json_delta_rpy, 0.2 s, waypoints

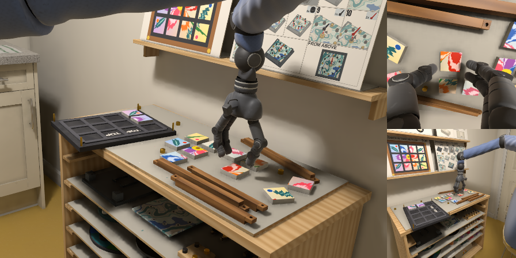R 708 -454 67, 0 2 -100, 18 98 2, 65, tips 0 -44 177, 15 42 178, -15 43 178. Base. Camera -246 -902 493, 80 50 -33, 55 -83 7

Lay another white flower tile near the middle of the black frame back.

{"arm": {"position": {"x": 0.1, "y": -1.7, "z": -6.0}, "rotation": {"roll": -0.3, "pitch": 0.0, "yaw": -0.1}, "thumb": {"thumb_x": 0.0, "thumb_y": 0.0, "thumb_z": 0.1}, "index": {"index_x": 0.0, "index_y": 0.3, "index_z": 0.0}, "middle": {"middle_x": 0.0, "middle_y": -0.3, "middle_z": 0.8}}}
